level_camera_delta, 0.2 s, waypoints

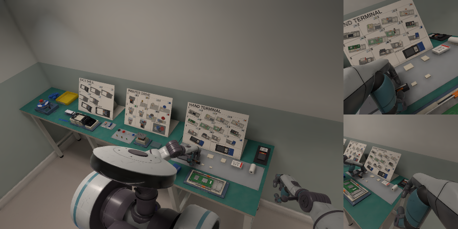R 365 1084 625, -34 92 21, 23 -14 96, 15, tips 24 33 133, 26 83 136, 9 54 92. L -5 1243 973, 18 98 -10, -55 1 -84, 10, tips 24 -37 133, 26 -80 135, 9 -54 93. Base. Camera 1259, -9 64 76, 99 13 0

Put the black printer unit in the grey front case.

R500500500500500500501t500500500i500499500m500500500 L500500500500500500494t500496500i500504500m500500500 B500500500
